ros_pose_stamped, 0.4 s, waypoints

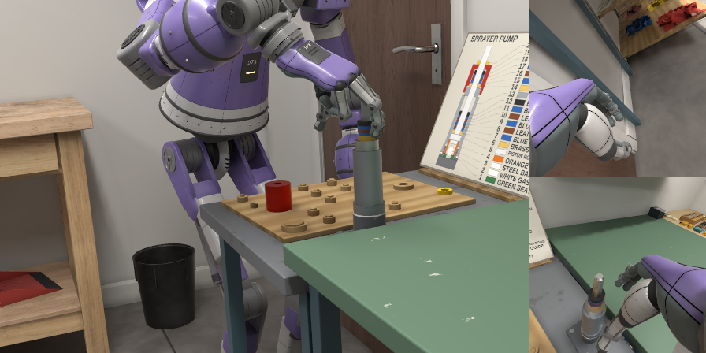R 647 -285 963, -6 34 -94, 98 19 0, 84, tips 15 -3 124, 24 95 126, 6 98 125, -10 40 66. L 197 277 434, 0 0 -100, -100 1 0, 34, tips 15 -22 124, 21 -72 125, 4 -71 126, -12 -72 122. Base. Camera 1365 -990 1121, -78 59 -22, 62 78 -7
right_pose: {position: {x: 0.6472, y: -0.2846, z: 0.9628}, orientation: {x: -0.626, y: -0.761, z: -0.111, w: 0.133}}
right_gripper: {position: 0.0844}
right_thumb: {thumb_x: 0.0148, thumb_y: -0.0030, thumb_z: 0.1240}
right_index: {index_x: 0.0238, index_y: 0.0951, index_z: 0.1255}
right_middle: {middle_x: 0.0061, middle_y: 0.0976, middle_z: 0.1253}
right_ring: {ring_x: -0.0100, ring_y: 0.0401, ring_z: 0.0656}
left_pose: {position: {x: 0.1972, y: 0.2765, z: 0.4345}, orientation: {x: -0.705, y: 0.709, z: 0.000, w: 0.000}}
left_gripper: {position: 0.0342}
left_thumb: {thumb_x: 0.0152, thumb_y: -0.0223, thumb_z: 0.1244}
left_index: {index_x: 0.0210, index_y: -0.0718, index_z: 0.1253}
left_middle: {middle_x: 0.0041, middle_y: -0.0714, middle_z: 0.1256}
left_ring: {ring_x: -0.0124, ring_y: -0.0721, ring_z: 0.1216}
base: {forward: 0.0000, left: 0.0000, turn_left: 0.000}

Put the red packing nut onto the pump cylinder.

right_pose: {position: {x: 0.5831, y: -0.3429, z: 0.9434}, orientation: {x: -0.620, y: -0.767, z: -0.104, w: 0.126}}
right_gripper: {position: 0.0652}
right_thumb: {thumb_x: 0.0145, thumb_y: 0.0057, thumb_z: 0.1244}
right_index: {index_x: 0.0237, index_y: 0.0836, index_z: 0.1254}
right_middle: {middle_x: 0.0061, middle_y: 0.0853, middle_z: 0.1252}
right_ring: {ring_x: -0.0099, ring_y: 0.0403, ring_z: 0.0653}
left_pose: {position: {x: 0.1971, y: 0.2764, z: 0.4346}, orientation: {x: -0.705, y: 0.709, z: 0.000, w: 0.000}}
left_gripper: {position: 0.0344}
left_thumb: {thumb_x: 0.0148, thumb_y: -0.0225, thumb_z: 0.1249}
left_index: {index_x: 0.0209, index_y: -0.0712, index_z: 0.1254}
left_middle: {middle_x: 0.0041, middle_y: -0.0715, middle_z: 0.1256}
left_ring: {ring_x: -0.0125, ring_y: -0.0725, ring_z: 0.1217}
base: {forward: -0.0001, left: -0.0001, turn_left: 0.000}
